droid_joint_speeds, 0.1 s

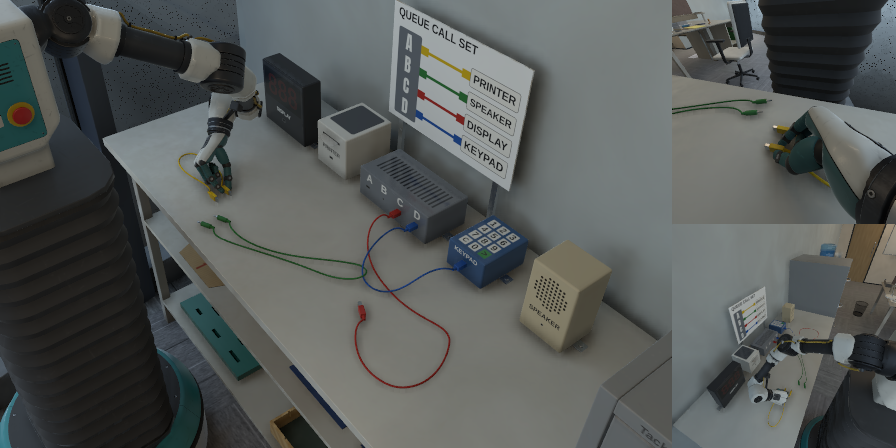R joints -38 60 63 -85 94 63, -12 -467 14, -63 -1 -77, -3 100 0, 0, tips 16 37 124, 16 56 126, 7 44 68, -9 40 60, -21 39 54. Torso joints 407. Base. Camera -1311 192 1119, 60 -47 -65, -62 -79 0

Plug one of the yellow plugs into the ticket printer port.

[-0.49, 0.43, 0.41, 0.64, -0.30, 0.07, 1.00, -0.001, 0.009, -0.010, 0.010, -0.006, 0.000, -0.001, 0.001, -0.016, -0.009, 0.009, -0.006, -0.004, 0.012, -0.011, 0.000, 0.000, 0.000, 0.00]
